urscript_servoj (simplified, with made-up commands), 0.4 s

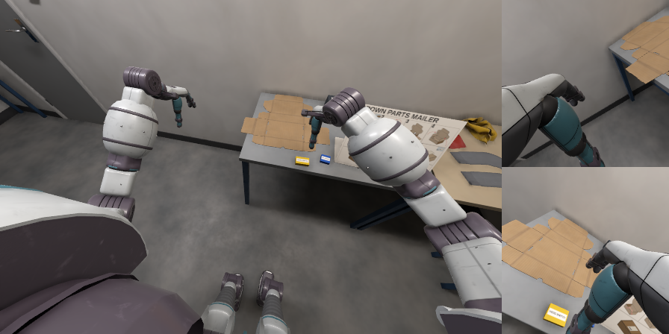R joints 52 37 -48 111 27 -86 51, 683 -124 989, 0 0 -100, 100 0 0, 119, tips 21 -14 152, 30 130 154, 6 130 155. L joints 27 34 7 103 34 -85 1, 673 472 985, 0 0 -100, -100 0 0, 119, tips 21 13 152, 30 -130 154, 6 -130 154. Torso joints 554. Base. Camera 112 18 1521, 53 13 -84, 23 -97 0
right: servoj([0.9057, 0.6384, -0.8373, 1.9456, 0.4756, -1.5031, 0.8871])
right: rq_move(0)
right: set_thumb([0.021, -0.014, 0.152])
right: set_index([0.030, 0.130, 0.154])
right: set_middle([0.006, 0.130, 0.155])
left: servoj([0.4785, 0.5877, 0.1255, 1.7910, 0.5975, -1.4760, 0.0199])
left: rq_move(0)
left: set_thumb([0.021, 0.013, 0.152])
left: set_index([0.030, -0.130, 0.154])
left: set_middle([0.006, -0.130, 0.154])
set_torso([0.554])
set_base([0.000, 0.000, 0.0000])

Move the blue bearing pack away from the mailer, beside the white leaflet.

right: servoj([0.9065, 0.6370, -0.8374, 1.9409, 0.4776, -1.5019, 0.8851])
left: servoj([0.4815, 0.5873, 0.1227, 1.7866, 0.5965, -1.4764, 0.0194])
set_base([-0.018, 0.003, -0.0004])
